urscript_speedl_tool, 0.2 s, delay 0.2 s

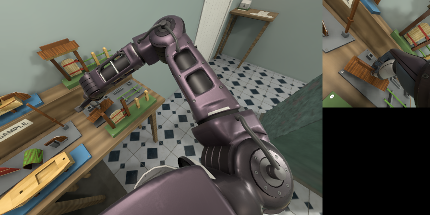R -302 411 301, -1 100 0, -83 -1 56, 0, tips 12 33 105, 19 45 106, 5 46 105, -8 34 49, -18 34 44. Base. Camera 1284, 0 81 58, 100 0 0

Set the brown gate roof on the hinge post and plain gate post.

speedl(in_tool([-0.002, -0.114, -0.201, -0.02, 0.01, 0.25]), a=5)
rq_move(255)
set_thumb([0.000, 0.000, 0.000])
set_index([0.000, 0.000, 0.000])
set_middle([0.000, 0.000, 0.000])
set_ring([0.001, 0.004, -0.005])
set_little([-0.002, 0.005, -0.004])
set_base([0.000, 0.000, 0.00])
